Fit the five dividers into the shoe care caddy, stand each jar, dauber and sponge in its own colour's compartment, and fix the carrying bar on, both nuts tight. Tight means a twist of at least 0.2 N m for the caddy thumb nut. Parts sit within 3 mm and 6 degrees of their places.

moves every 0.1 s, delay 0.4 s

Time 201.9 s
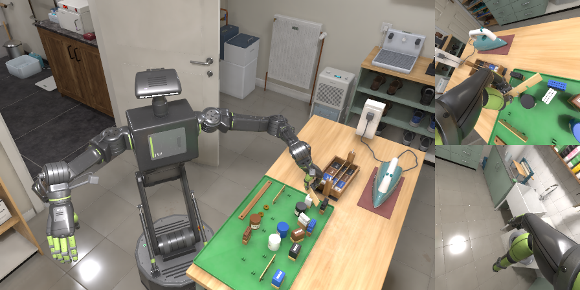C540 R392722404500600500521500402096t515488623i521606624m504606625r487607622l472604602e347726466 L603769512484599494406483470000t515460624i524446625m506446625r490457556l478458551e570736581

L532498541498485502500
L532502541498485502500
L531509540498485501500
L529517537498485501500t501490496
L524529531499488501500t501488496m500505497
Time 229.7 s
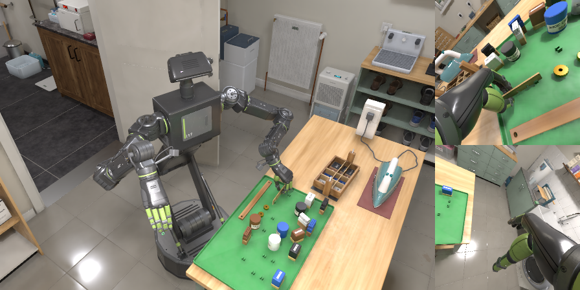C540 R456722432500600500543500410096t515488623i521606624m504606625r487607622l472604602e398726481 L576803536500600500418500557007t515464624i524442625m507442626r490460566l479461559e585757622

Lt500497500
Lt499497500
Lt500499500i499501500
Lt500494498i498505499m500504498r500500498l500499499
Lt501489496i498508498m500507497r500500497l501500497
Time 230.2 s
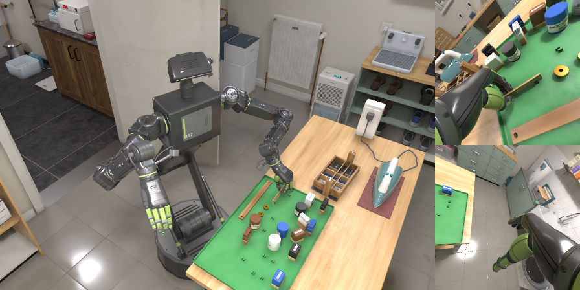C540 R456722432500600500543500410096t515488623i521606624m504606625r487607622l472604602e398726481 L576803536500600500418500557003t516460624i524443625m506442625r490460566l479461559e585757622

L499496501t502487494i498508497m500508496r500500497l501500497
L499490501t502487495i499509497m499509497r500500497l501499497
L499486501m499509496r500500497l501499497
L499485502m500507498r500500497
L499488501m500506498r500500497l500500498
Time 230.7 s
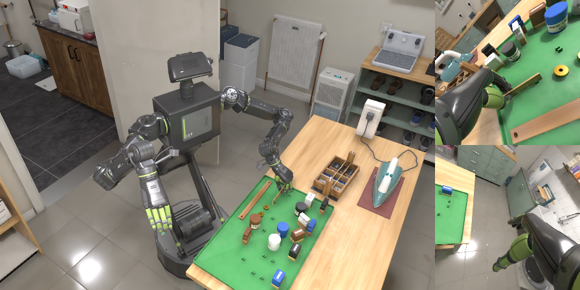C540 R456722432500600500543500410096t515488623i521606624m504606625r487607622l472604602e397726481 L576803536500600500418500557000t515458624i523444626m506442625r490460564l479461558e585757622

Lr500499497l500500498
hold
Lm499506497r500499498l500499498
hold
hold
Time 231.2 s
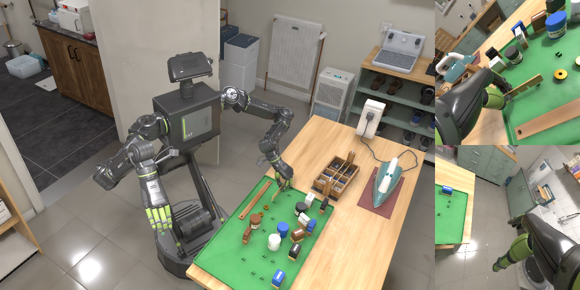C540 R456722433500600500543500410096t515488623i521606624m504606625r487607622l472604602e397726481 L576797536500600500418500557000t515458624i524445625m507444625r490460560l479460554e586755622

Lr499499499l500499499
L501499501
hold
hold
hold
L502484503500498501500
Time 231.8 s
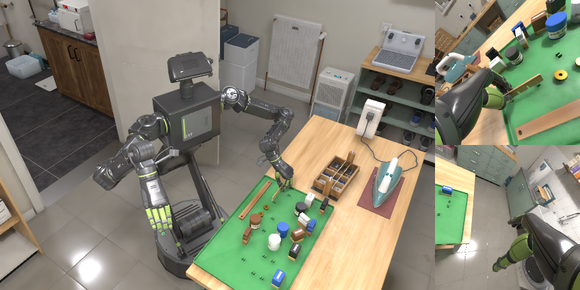C540 R456722433500600500543500410096t515488623i521606624m504606625r487607622l472604602e398726481 L576797536500600500418500557000t515458624i524445625m506444625r490458556l478459551e586755622

L506470505500496501500
L516465509501491501500
L525468514502487502500
L530475516501484503500
L531484517501483504500e504486508
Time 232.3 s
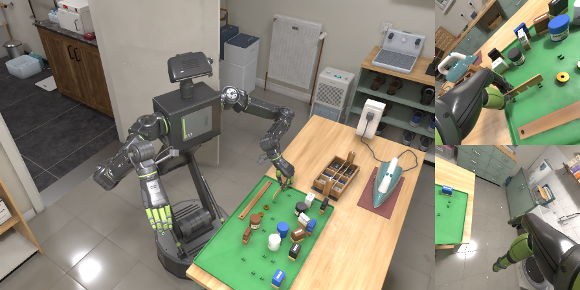C540 R456722432500600500543500410096t515488623i521606624m504606625r487607622l472604602e398726481 L577792536499600500416500555000t515458624i524445625m506444625r490458556l478458551e586754622

L531490518501482504500e503489508
L532492518501482503500
L532494517501483503500
L532494517501483503500
L532494517500482503500
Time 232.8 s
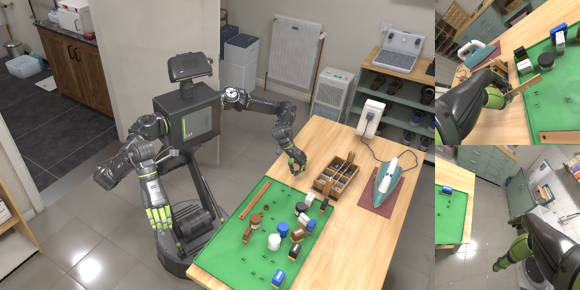C540 R456722432500600500543500410096t515488623i521606624m504606625r487607622l472604602e398726481 L593779545493600501404493527000t515458624i524445625m506444625r490458556l478458551e589746625

L531494518500482503500
L531494518499483503500
L531494518499483503500
L531494518499482503500
L531494517499482503500
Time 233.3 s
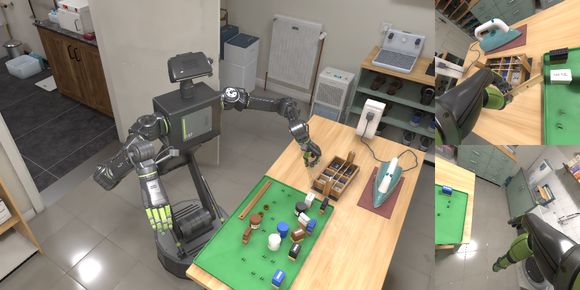C540 R456722433500600500543500410096t515488623i521606624m504606625r487607622l472604602e398726481 L611776554487599499401487493000t515458624i524445625m506444625r490458556l478458551e589743628

L531495517499483503500
L531495518499483503500
L531496518498483502500e502493494
L530498518498483502500
L530502518498482502500
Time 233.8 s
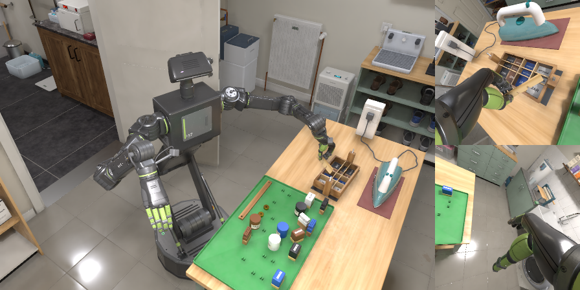C540 R456722433500600500543500410096t515488623i521606624m504606625r487607622l472604602e398726481 L629774563481598492410480461000t515458624i524445625m506444625r490458556l478458551e590741628

L530508517498483502500
L529518516498484502500
L525529515498485502500
L516533510499490500500
L507531505499495499500
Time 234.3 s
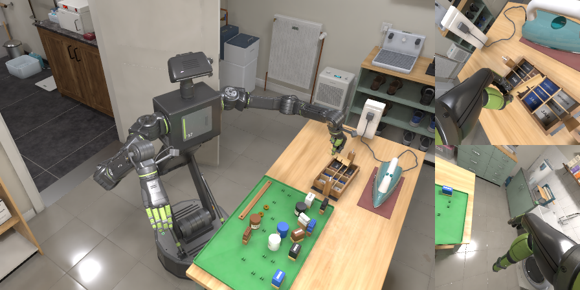C540 R456722433500600500543500410096t515488623i521606624m504606625r487607622l472604602e398726481 L647775572481596482429474435000t515458624i524445625m506444625r490458556l478458551e590739623

L502518502
hold
hold
L498499501
hold
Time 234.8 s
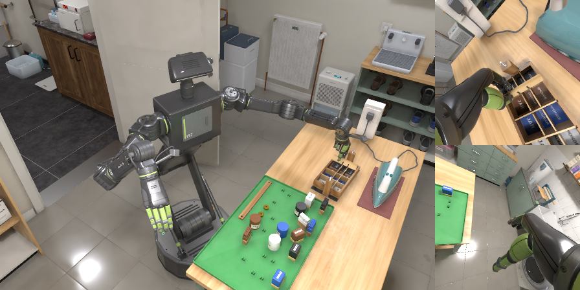C540 R456722433500600500543500410096t515488623i521606624m504606625r487607622l472604602e398726481 L655790577482596476441470425000t515458624i524445625m506444625r490458556l478458551e589743620

L499501501501500500500
L498504500501499499500
L497505500501499499500
L498504501
L499503500
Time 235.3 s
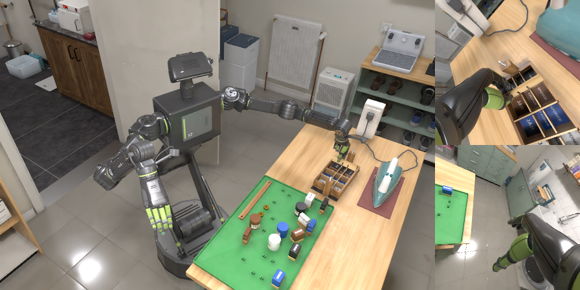C540 R456722433500600500543500410096t515488623i521606624m504606625r487607622l472604602e398726481 L655790577483596477441471425000t515458624i524445625m506444625r490458556l478458551e589743620

L499501501501500501500
L499500502
L500499502
L500499502501500499500
L500499501503500497500
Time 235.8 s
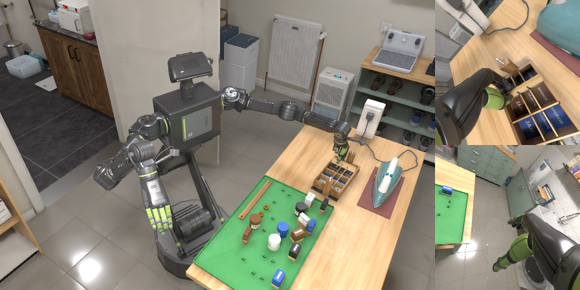C540 R456722433500600500543500410096t515488623i521606624m504606625r487607622l472604602e398726481 L654793577483596478442472424000t515458624i524445625m506444625r490458556l478458551e589744619

L498499499507500494500t502487495i498508497r500499499
L496500498511500491500
L495501496514500489500
L494503495515500488500e499503489
L495503496511500491500
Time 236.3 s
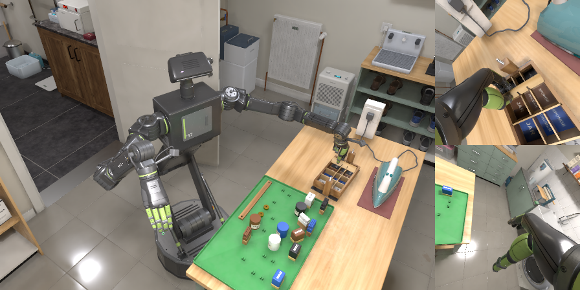C540 R456722433500600500543500410096t515488623i521606624m504606625r487607622l472604602e398726481 L655793577486597482441477423000t515458624i524445625m506444625r490458556l478458551e589744619

L497502499505500496500
hold
hold
L499498501
hold
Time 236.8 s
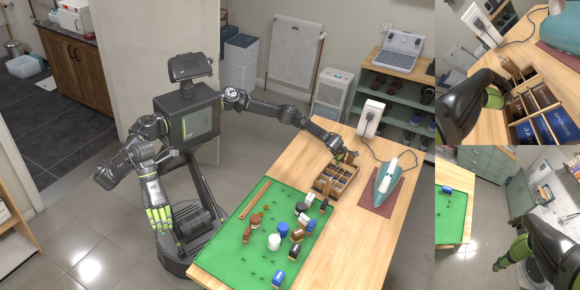C540 R456722432500600500543500410096t515488623i521606624m504606625r487607622l472604602e398726481 L653794575504600504439506421000t515458624i524445625m506444625r490457556l478458551e589746615

hold
hold
L498498501
hold
hold
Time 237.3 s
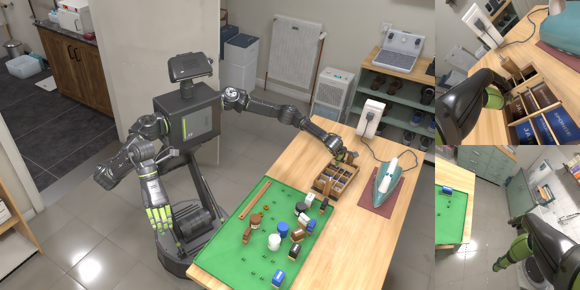C540 R456722433500600500543500410096t515488623i521606624m504606625r487607622l472604602e398726481 L653794575504600505439506421000t515458624i524445625m506444625r490457556l478458551e589746615

L499504500504500500500t502485494i497510496m500507496
L498509500506500500500t503479491i497513495m500510495
L498512500505500501500t503478490i497513494
L499512501t502483493i498510496m500508496
L499508501t500494498i499503499m499503499
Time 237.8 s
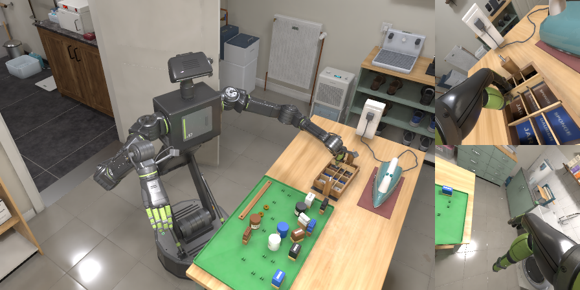C540 R456722433500600500543500410096t515488623i521606624m504606625r487607622l472604602e398726481 L653794576504600505439506421000t515458624i524445625m506444625r490457556l478458551e589746615

Lt500501500i500499500m499499500
Lt500503500i500497500m499497500
Lt500505500i500495500m500495500
L499499501t500507500i500495500m500494500r500501504l500501504
Lm501497500r500501503l500501503
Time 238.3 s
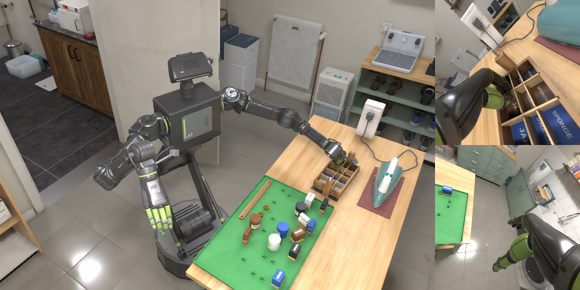C540 R456722433500600500543500410096t515488623i521606624m504606625r487607622l472604602e397726481 L653800575503599511439511422000t516459624i524444626m506444625r490457556l478458551e588748611

Lr500502506l501502505
Lr500501504l500500503
Ll500500503
Lr500500502l500500503
Lr500500502l500500502
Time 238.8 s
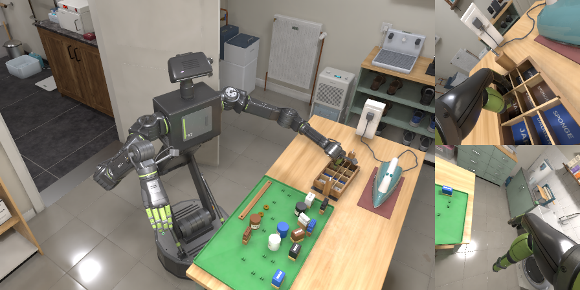C540 R456722433500600500543500410096t515488623i521606624m504606625r487607622l472604602e398726481 L653800575503599511439511422013t516466624i524439625m506438625r490458559l478459554e588749611

Lr500500502
L499496501r500500502l501500501
L498483500
L497467498500502500500t499507500i500494500m500494500
L493457493499506500500t499515500i500486500m500487500r500500501l500501501
L488454488499510500500m500488500
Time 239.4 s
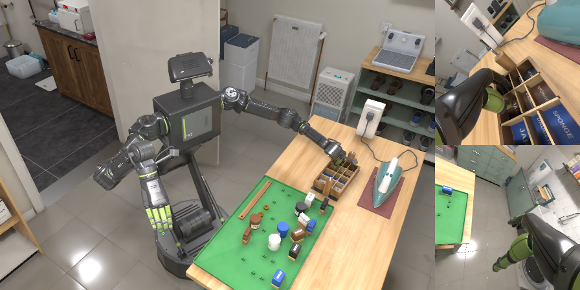C540 R456722433500600500543500410096t515488623i521606624m504606625r487607622l472604602e398726481 L653800575503599511439511422014t516467624i524439626m507438625r490459564l478460558e588749611

L483460483499514501500
L481468479499517501500
L481478478499518501500e502491504
L481484478499518501500
L481489478499517501500
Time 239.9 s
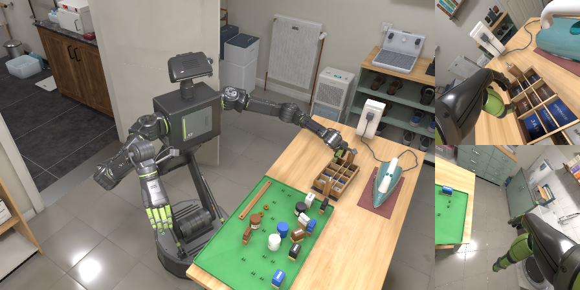C540 R456722433500600500543500410096t515488623i521606624m504606625r487607622l472604602e398726481 L649780571504599510430510429039t515480624i524426626m507426625r490460566l478461560e589743614

L481493478499517501500
L480496478499518501500
L480498478499518501500
L481499478499518501500
L481500478499518501500
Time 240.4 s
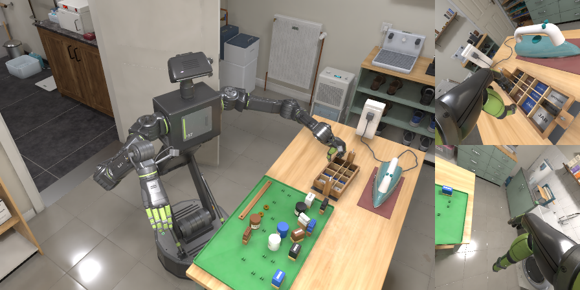C540 R456722433500600500543500410096t515488623i521606624m504606625r487607622l472604602e398726481 L638771557505600506409507459042t514482624i524425626m507425625r490460566l478461560e590739616

L481501479499518501500
L481502478499518501500
L481502478499517502500
L481502478499517502500e500498495
L481502478499518501500e500498495
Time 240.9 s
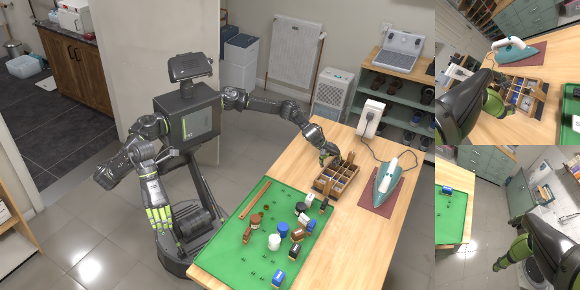C540 R456722433500600500543500410096t515488623i521606624m504606625r487607622l472604602e398726481 L628771545505600504401505489042t514482624i524425626m507425625r490460566l478461560e590741616

L481501478499518501500
L481502478500518501500
L482504478500518501500
L481510478499518502500
L482515480499516502500
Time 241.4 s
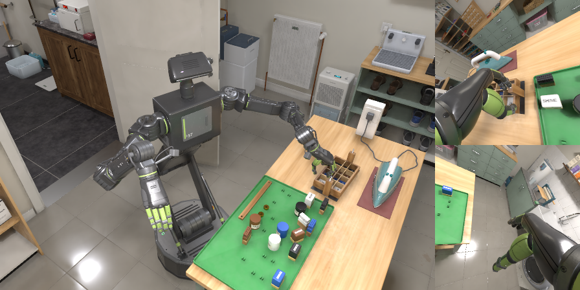C540 R456722433500600500543500410096t515488623i521606624m504606625r487607622l472604602e398726481 L617773531503600501404502527042t514482624i524425626m507425625r490460566l478461560e590741613

L487521486500512501500
L493524492500507500500
L497516497
L499504500499501500500
hold
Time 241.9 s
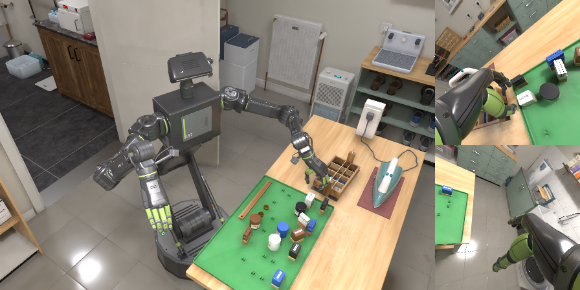C540 R456722432500600500543500410096t515488623i521606624m504606625r487607622l472604602e398726481 L608778520500600501415500553042t514482624i524425626m507425625r490460566l478461560e589744610

hold
hold
hold
hold
L501500502
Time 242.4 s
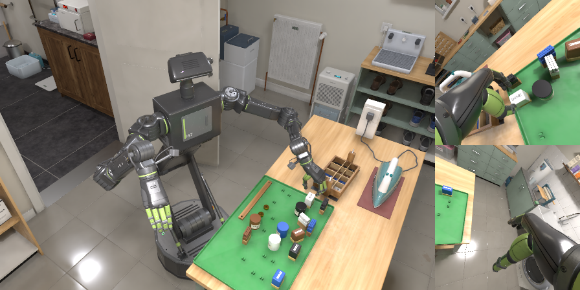C540 R456722432500600500543500410096t515488623i521606624m504606625r487607622l472604602e398726481 L606784518500600500418500557042t514482624i524425626m507425625r490460566l478461560e588747609

hold
L500499501
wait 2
L500510501
L501521501t501494501i500506500m500506500
L501524501t501498500i500502500m500501500
L501519501t501493499i499504499m500503499r500500499l501500499
L500511501t500495500i500506500m500505500r500501500
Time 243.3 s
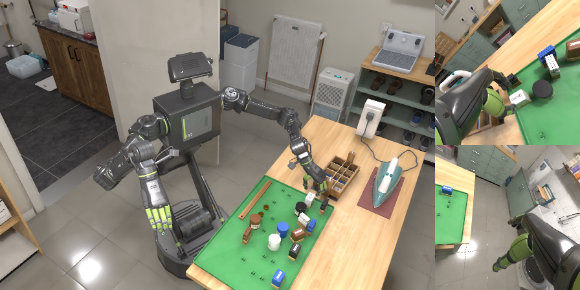C540 R456722432500600500543500410096t515488623i521606624m504606625r487607622l472604602e398726481 L607786518500600500418500557042t514482624i524425626m507425625r490460566l478461560e588748610

L499503501t500497500i500505500m500504500
Lt500503500i500499500m500504500
Lt500497499i500500499m500500499r500499500
Lt501491498i499503499m499502499r500499498l500499499
Lt501486497i499506499m499504499r500500497l500500497
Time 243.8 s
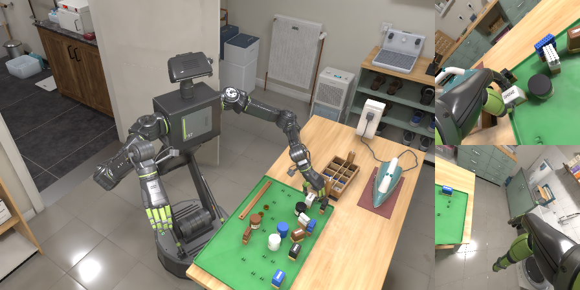C540 R456722432500600500543500410096t515488623i521606624m504606625r487607622l472604602e398726481 L607795518500600500418500557031t515476624i524431625m507431625r490460566l479461559e587751610

Lt501488498i499506499r500500497
Lr500500497l501500497
L500496501i500507499m500505498r500500497
L500484501r500500497l501499498
L500470501r500500497l500500498e504486498
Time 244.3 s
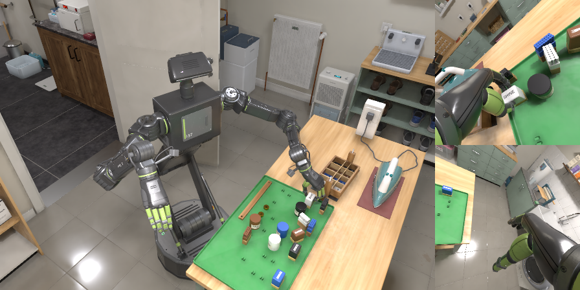C540 R456722432500600500543500410096t515488623i521606624m504606625r487607622l472604602e398726481 L607795518500600500418500557029t515475624i523431625m506431625r490460563l479461557e587751610

L502457502e505480497
L506451505r500499497l500500498
L515452510500501500500
L525458515500502500500
L534466519500502500500r499499499l500499499
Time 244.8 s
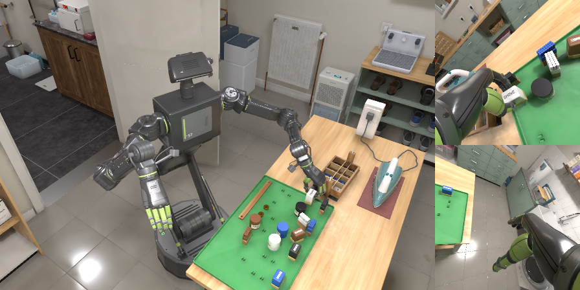C540 R456722432500600500543500410096t515488623i521606624m504606625r487607622l472604602e397726481 L608783518500600500418500557029t515475624i524432625m506431625r490460559l479460553e588746610

L540474522
L543481523500502500500
L544487524500502499500r500498499l500499499
L543498523499502499500
L539511522e501498509
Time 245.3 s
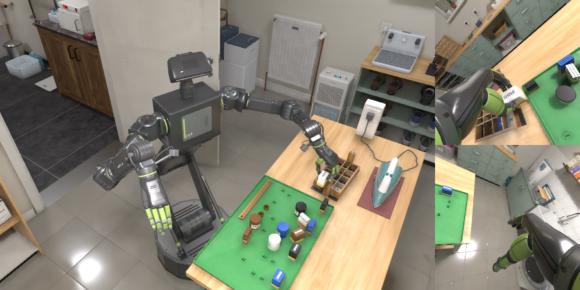C540 R456722433500600500543500410096t515488623i521606624m504606625r487607622l472604602e397726481 L623763526500600501419500559029t515475624i524432625m506431625r490459557l479459551e590737614

L526530515500501499500
L512542507
L503542502
L500533501
L498518501
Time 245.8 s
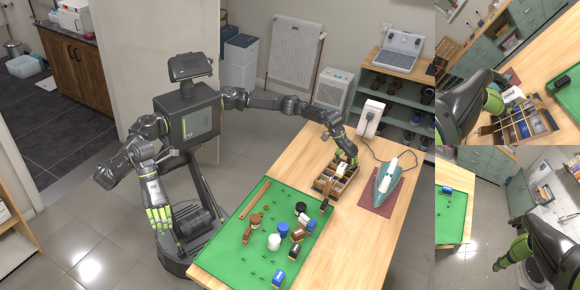C540 R456722433500600500543500410096t515488623i521606624m504606625r487607622l472604602e397726481 L644766537501600501421500562029t515475624i524432625m506431625r490457556l478458551e591736619

hold
L499499501
hold
L499500500
L499503500
